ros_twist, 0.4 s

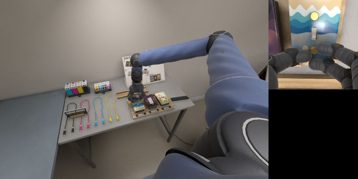R 651 -397 922, 0 0 -100, 29 96 0, 0, tips 0 -14 159, 15 14 160, -15 2 155. Base. Head -32 43. Camera 127 -53 1631, 62 -38 -69, -53 -85 0

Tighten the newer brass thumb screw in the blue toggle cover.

twist: {linear: {x: -0.009, y: -0.011, z: 0.000}, angular: {x: 0.00, y: 0.01, z: -1.80}}
gripper: {position: 0.000}
thumb: {thumb_x: 0.000, thumb_y: 0.014, thumb_z: -0.006}
index: {index_x: 0.000, index_y: -0.012, index_z: -0.006}
middle: {middle_x: 0.000, middle_y: -0.012, middle_z: -0.005}
cmd_vel: {linear: {x: 0.000, y: 0.000}, angular: {z: 0.000}}
head: {pan: 0.00, tilt: 0.00}
